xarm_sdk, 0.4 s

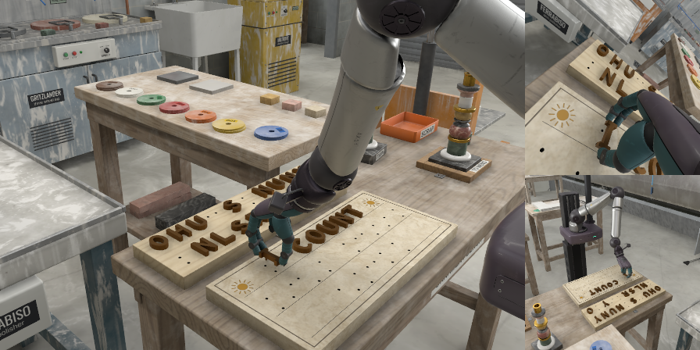R 519 152 65, 0 0 -100, 100 8 0, 41, tips 15 17 124, 23 72 126, 6 72 125, -10 43 56, -22 42 51. Base. Camera -52 713 601, 66 -62 -43, -68 -73 1
arm.set_servo_cartesian([518.8, 151.6, 65.4, 180.0, -0.1, 94.7])
arm.set_gripper_position(360)
arm.move_thumb(14.6, 16.7, 124.3)
arm.move_index(23.4, 72.4, 125.5)
arm.move_middle(6.0, 72.2, 125.1)
arm.move_ring(-10.1, 42.6, 55.6)
arm.move_little(-22.2, 42.1, 50.7)
base.move(0.0, 0.0, 0.0)

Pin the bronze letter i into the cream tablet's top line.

arm.set_servo_cartesian([520.1, 151.7, 58.6, 180.0, -0.1, 95.7])
arm.set_gripper_position(230)
arm.move_thumb(15.0, 28.0, 122.5)
arm.move_index(23.0, 67.5, 124.7)
arm.move_middle(6.1, 67.1, 123.9)
arm.move_ring(-10.5, 42.1, 56.3)
arm.move_little(-21.8, 42.1, 50.5)
base.move(-0.1, 0.0, 0.0)
